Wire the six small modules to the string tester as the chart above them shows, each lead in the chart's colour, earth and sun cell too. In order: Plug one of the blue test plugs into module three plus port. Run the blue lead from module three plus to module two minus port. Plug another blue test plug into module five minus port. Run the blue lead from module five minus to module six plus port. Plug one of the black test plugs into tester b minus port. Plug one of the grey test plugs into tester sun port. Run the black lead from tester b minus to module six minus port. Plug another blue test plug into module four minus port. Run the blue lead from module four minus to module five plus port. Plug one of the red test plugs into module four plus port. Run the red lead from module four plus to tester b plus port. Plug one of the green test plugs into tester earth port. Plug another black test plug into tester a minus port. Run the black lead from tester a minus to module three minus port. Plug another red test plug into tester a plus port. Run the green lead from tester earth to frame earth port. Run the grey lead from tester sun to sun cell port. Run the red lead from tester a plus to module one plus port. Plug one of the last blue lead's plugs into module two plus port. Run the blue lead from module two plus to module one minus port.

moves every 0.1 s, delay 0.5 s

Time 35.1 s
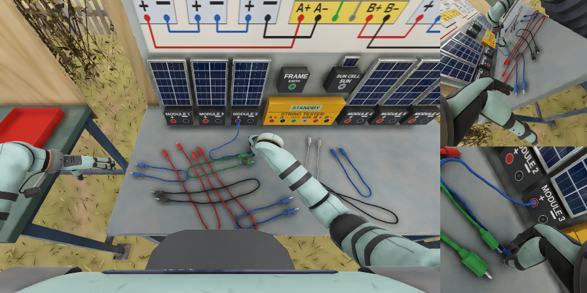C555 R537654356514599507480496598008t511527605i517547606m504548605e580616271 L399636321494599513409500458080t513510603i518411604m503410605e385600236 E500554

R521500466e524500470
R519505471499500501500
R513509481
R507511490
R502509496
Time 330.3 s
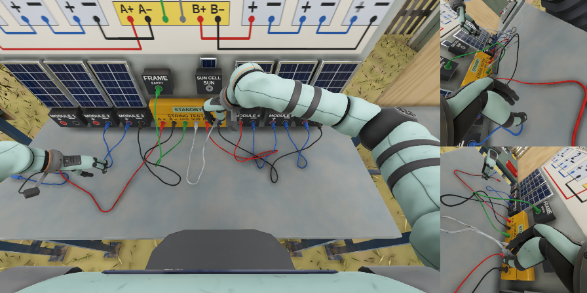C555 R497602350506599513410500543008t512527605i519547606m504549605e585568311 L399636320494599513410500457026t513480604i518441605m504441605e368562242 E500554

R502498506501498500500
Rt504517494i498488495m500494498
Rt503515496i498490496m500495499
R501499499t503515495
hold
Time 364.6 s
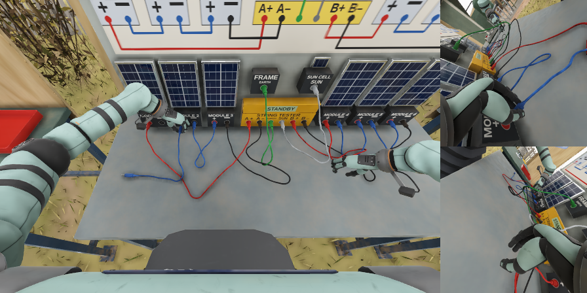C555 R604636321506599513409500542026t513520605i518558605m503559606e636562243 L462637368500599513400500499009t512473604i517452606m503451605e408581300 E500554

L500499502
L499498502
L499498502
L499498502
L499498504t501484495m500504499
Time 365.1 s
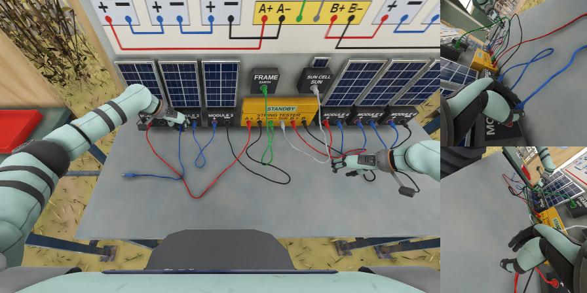C555 R604636321506599513409500542026t513520605i518558605m503559606e636562243 L463638370499598518400500496009t512473604i517452606m503451605e408582299 E500554

L499499505t501482494i499512496
L499499499t501481493i499513495m500505498
hold
Li500514494
hold
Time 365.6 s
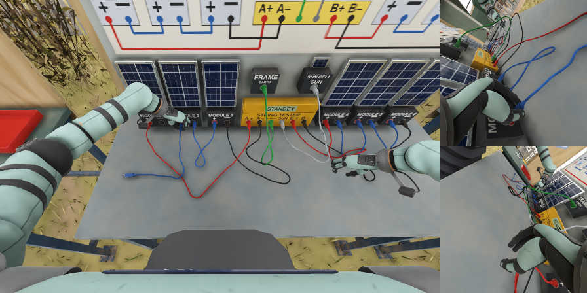C555 R604636321506599513409500542026t513520605i518558605m503559606e636562244 L463637371499598518400500496009t513473604i518452606m503451605e409582301 E500554

hold
hold
L500498499
L501498500
L501498500t502484494i497510496m501504498
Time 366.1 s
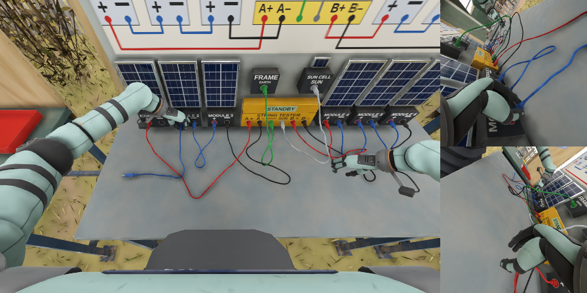C555 R604636321506599513409500542026t513520605i518558605m503559606e636562243 L463638371499598518400500496008t512472604i519452606m503451605e410582300 E500554

L500498501t501487496i498509497m501503499
hold
Lt500485495i499511496
Lt500483494i498513495m500504498
Lt501481493m500505498
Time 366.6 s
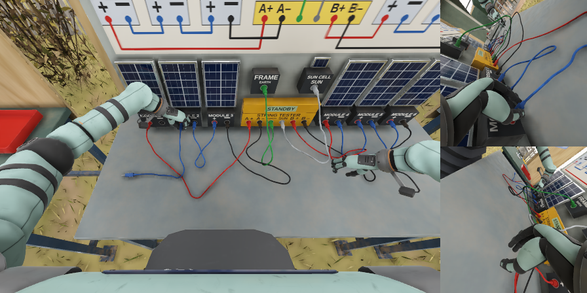C555 R604636321506599513409500542026t513520605i518558605m503559606e636562243 L463637372499598518400500496008t513473604i520452606m503451605e410582300 E500554

hold
L498499501t500481493i499514494
L497499501
hold
L498499501
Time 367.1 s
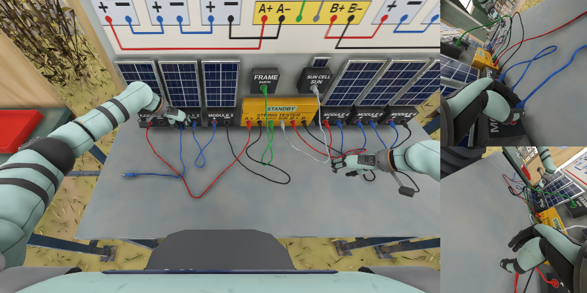C555 R604636321506599513409500542026t513520605i518558605m503559606e636562244 L463637372499598518400500496008t514473604i518452606m504451605e410582301 E500554

hold
hold
L498499502t500486495i499510496m500504498
Lt500495499i500503499m500501500
L498499503t500501500i500499500m500499500
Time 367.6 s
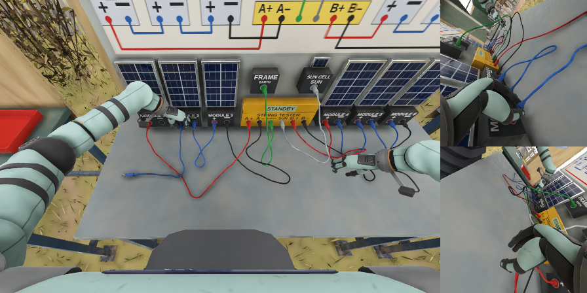C555 R604636321506599513409500542026t513520605i518558605m503559606e636562244 L463637372499598518400500496008t513473604i518452606m503451605e410582301 E500554

L498499502t500501500i500499500m500499500
L499500497497501500500t499502500i500499500m500498500
L499501491494503500500t499502500i500498500m500498500
L499500492t500504500i500496500m500496500
hold
Lt500501500i500496500m500497500
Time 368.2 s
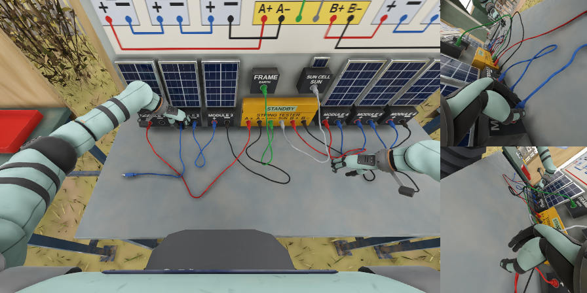C555 R604636322506599513409500542026t513520605i518558605m503559606e636563244 L463637373499598518400500496010t514474605i518451606m503450606e411581302 E500554

L499498498t499499500
Li500499499
hold
Lt500496500i500505500m500503500
Lt500494500i500505500m500506500
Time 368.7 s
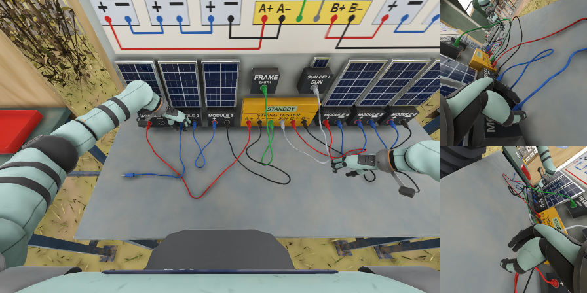C555 R604636321506599513409500542026t513520605i518558605m503559606e636562243 L463638371500599513400500499018t513478605i518447606m503446605e412581302 E500554

L498498499i500505500
Lt500495500i500506500m500506500
Lt500500499i500506500m500501500
Li500506500m500501499
L499499499t501489497i499506498m500505498
Lt503473490i499514493m501510496
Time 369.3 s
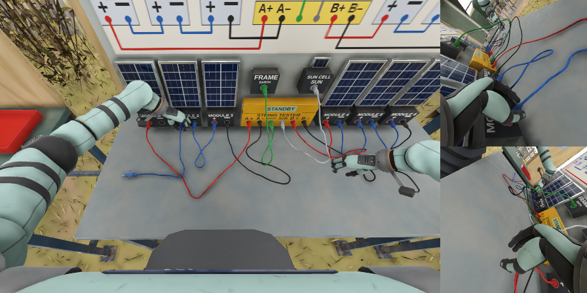C555 R604636321506599513409500542026t513520605i518558605m503559606e636562243 L463638371500599513400500499014t513474605i518448606m503447606e412581302 E500554

Lt504468485i498518490m501512494
hold
Lm500512494
L498498501499500499500
L497498504i497519490
